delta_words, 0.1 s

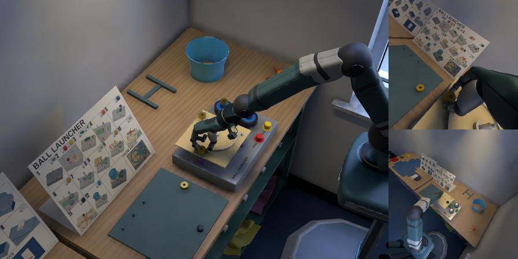R 32 1278 1084, -10 98 -16, -94 -4 33, 13, tips 14 27 124, 16 65 125, 7 44 69. Base. Camera 2249, 0 74 68, 100 0 0

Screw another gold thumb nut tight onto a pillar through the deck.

R right 1 away 3 tipaway 0 open 5t502496500i499504500m500500499 B500500499
